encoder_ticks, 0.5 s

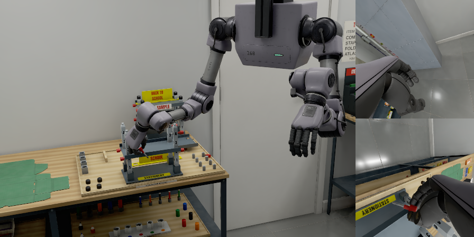R joints 3 15 90 -14 -95 0, 358 -467 1040, -62 -37 -69, 78 -32 -53, 12, tips 15 34 124, 22 61 125, 5 60 125, -12 43 56, -28 40 51. L joints 13 12 127 11 -102 7, 480 312 1250, 0 1 -100, -100 0 0, 38, tips 15 -21 124, 23 -73 125, 5 -73 125, -13 -74 122, -34 -74 109. Torso joints 726. Base. Camera 1620 731 1738, -75 -58 -31, -60 80 -4
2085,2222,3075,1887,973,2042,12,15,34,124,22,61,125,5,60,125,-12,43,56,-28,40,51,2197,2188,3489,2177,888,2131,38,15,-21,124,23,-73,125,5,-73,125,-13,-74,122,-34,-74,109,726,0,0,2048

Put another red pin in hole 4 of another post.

2084,2221,3076,1888,973,2043,0,16,47,120,22,56,123,5,53,122,-12,43,56,-28,40,50,2196,2190,3490,2177,888,2131,38,15,-20,124,23,-73,125,5,-73,125,-14,-74,122,-34,-74,109,726,-8,-107,2141
